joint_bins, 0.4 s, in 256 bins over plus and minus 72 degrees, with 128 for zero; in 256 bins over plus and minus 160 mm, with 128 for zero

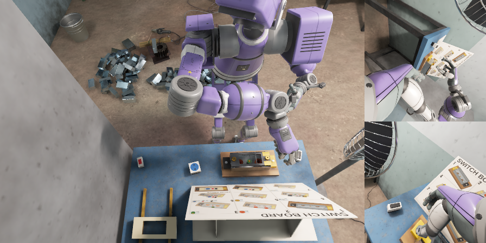R joints 134 14 -107 118 55 -69 94, 447 93 953, 4 3 -100, 93 37 5, 54, tips 15 13 124, 23 83 126, 6 81 126, -10 40 65. L joints -37 15 17 131 -38 57 -143, 214 158 952, 34 -63 70, -69 34 64, 96, tips 15 12 123, 21 -106 124, 4 -106 125, -13 -107 122. Torso joints 397. Base. Camera 758 -184 1732, -51 -10 -86, -1 99 -12

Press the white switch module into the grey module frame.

122 101 135 106 139 98 160 142 128 128 128 128 128 128 128 128 128 128 128 128 128 128 128 129 128 128 128 255 128 128 128 128 128 128 128 128 128 128 128 128 127 128 128 128
